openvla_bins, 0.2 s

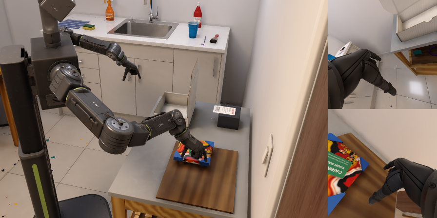R 125 201 1308, -2 86 52, 96 16 -23, 61, tips 12 -10 103, 13 89 104, 5 37 63, -8 34 55, -18 33 50. L -189 -182 1876, -2 86 51, -94 16 -31, 61, tips 13 11 103, 13 -89 104, 5 -37 63, -8 -34 56, -18 -33 51. Base. Camera 1763, 2 -86 -51

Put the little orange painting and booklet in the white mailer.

128 128 128 128 128 128 190 128 128 128 128 128 128 128 128 128 128 128 128 128 128 128 128 128 128 128 128 128 192 128 128 128 128 128 128 128 128 128 128 128 128 128 128 128 141 142 104
